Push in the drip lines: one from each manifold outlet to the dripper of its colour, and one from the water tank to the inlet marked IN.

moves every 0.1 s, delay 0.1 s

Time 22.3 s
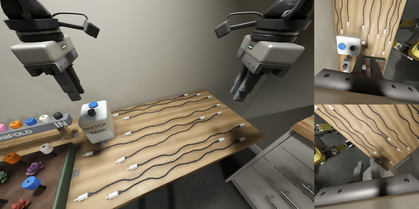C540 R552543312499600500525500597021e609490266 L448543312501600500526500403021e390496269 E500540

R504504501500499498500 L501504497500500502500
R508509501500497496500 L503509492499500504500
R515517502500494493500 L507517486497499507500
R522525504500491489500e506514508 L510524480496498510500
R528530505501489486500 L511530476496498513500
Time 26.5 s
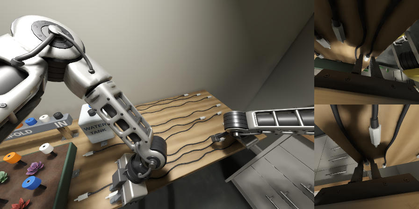C540 R595608321561577522467500594021e616531278 L466608272441577475538500408012e453514306 E500540

hold
hold
hold
hold
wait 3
R499497500 L502497501
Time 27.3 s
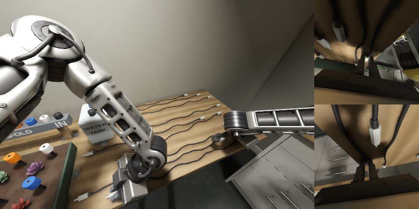C540 R595608321560577522467500594012e616531278 L466608272441577475538500408012e453514306 E500540

R498492500 L503492501
R496483499 L503483501
R494476498 L504476503
R491471498500501503500 L504472505501500497500
R489470498500503507500 L502471508502501494500
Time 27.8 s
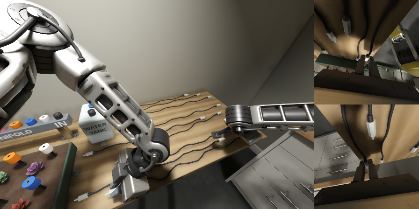C540 R592598320559578521467499594012e617527276 L468599273443578476538500408011e449507304 E500540

R486471498500505511500 L498471512503501490500
R484473499499506514500 L496473515505501486500
R482474500499507517500 L495474517506501484500
R481474500499507518500 L494474517505502484500
R479474499499507518500 L495474519505502484500
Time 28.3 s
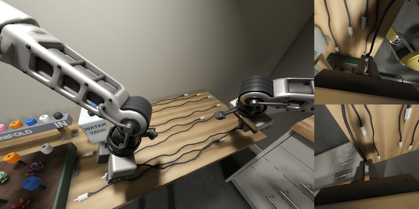C540 R584585320541590516477493597012e620523271 L466585280461591484536499407011e431496298 E500540

R476474499499508518500 L495474521506502484500
R473475499499508518500 L496474522506501483500
R472475499499507518500e500491497 L497475523506501483500
R471475499500507518500 L497475524505502483500
R471474498500507518500 L497474524505502484500e465510473
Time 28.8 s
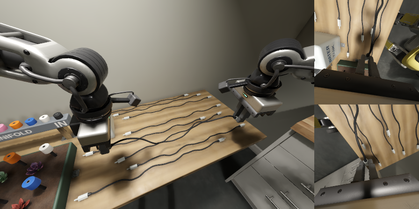C540 R569570319507599511495490599012e621519268 L464570293494600495532498405011e399496280 E500540

R470474498499508518500 L497474524506501484500e470511474
R471473499499508518500 L498474524506501483500e473514477
R470473499499507518500 L498473525506501483500
R471473499499507519500 L497473524506501483500
R471473499499507519500 L497473524506502483500
